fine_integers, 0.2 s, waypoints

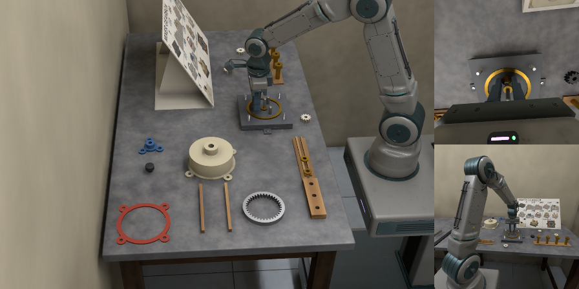R 457 -194 43, 0 0 -100, 1 -100 0, 21. Base. Camera 657 1277 1161, -4 -75 -66, -100 5 0
45702,-19377,4277,31367,146,-3,2121,0,0,0

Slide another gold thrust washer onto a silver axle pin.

45715,-19380,3786,31366,146,0,1702,0,1,-1
